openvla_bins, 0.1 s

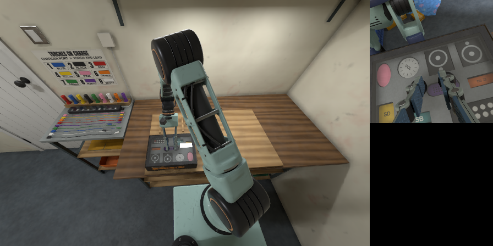R -77 131 693, 4 96 28, -100 5 -4, 29. Base. Camera 725, 0 -63 -78

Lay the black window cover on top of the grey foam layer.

128 128 128 128 128 128 74 128 128 128
